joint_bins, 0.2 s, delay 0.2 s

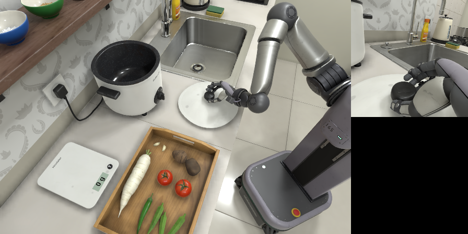R joints 149 42 23 130 66 101 8, 448 -320 910, 60 -40 -69, -35 -91 23, 37, tips 13 15 104, 18 65 105, 3 64 106, -10 60 102. Torso joints 622. Camera 790 168 1556, -22 -55 -80, -92 38 -1

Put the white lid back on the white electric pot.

132 128 129 128 130 129 124 61 128 133 126 128 126 128 128 125 127 128 125 127 143
